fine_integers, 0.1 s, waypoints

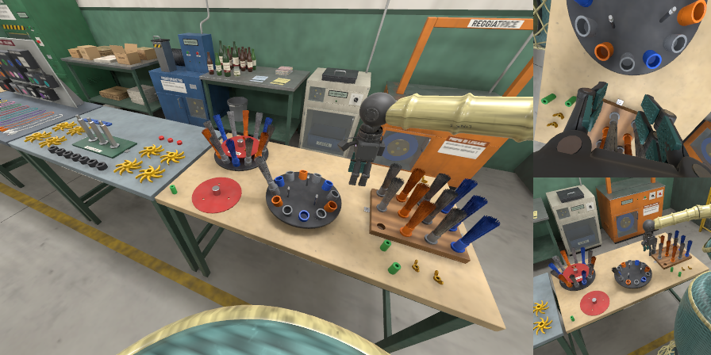R 711 -134 184, 1 -7 -100, 100 2 1, 58. Base. Camera 131 23 628, 72 21 -67, 28 -96 0
71103,-13419,18401,21561,22007,-621,5781,0,0,0

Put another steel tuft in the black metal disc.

71574,-16292,17710,21703,22155,-526,5781,3,0,6
